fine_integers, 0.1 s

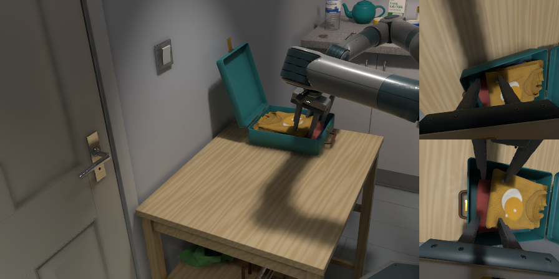R 452 -381 83, 26 6 -96, 92 -32 23, 51. L 492 -260 83, 18 -21 -96, 92 -31 23, 51. Base. Camera 401 1249 858, 26 -84 -47, -96 -26 -7
45207,-38064,8301,24356,17697,3776,5090,49241,-25998,8307,23429,16546,358,5123,0,0,0

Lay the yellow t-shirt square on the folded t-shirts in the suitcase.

45236,-38055,7746,24337,17681,3836,5090,49283,-25993,7754,23468,16493,348,5123,-16,-2,-4
